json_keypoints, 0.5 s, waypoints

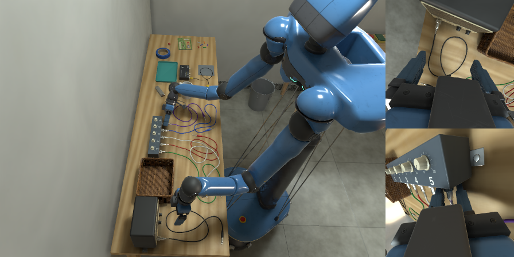R 579 -298 29, 28 60 -75, -9 -76 -64, 27. L 552 338 207, 24 2 -97, 5 -100 0, 94. Base. Camera 584 805 1373, -10 -61 -78, -99 10 5
{"right": {"points": [545.5, -369.6, 119.4, 581.0, -279.8, 44.4, 577.0, -315.6, 14.3]}, "left": {"points": [522.9, 336.1, 323.5, 555.0, 280.9, 206.9, 549.0, 394.8, 207.2]}, "base": [0.0, 0.0, 0.000]}

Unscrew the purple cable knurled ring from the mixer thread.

{"right": {"points": [544.2, -369.0, 120.7, 578.7, -289.8, 36.8, 577.0, -305.1, 24.0]}, "left": {"points": [522.9, 336.5, 324.3, 554.2, 281.3, 207.6, 548.2, 395.2, 207.8]}, "base": [-0.1, -0.2, 0.000]}
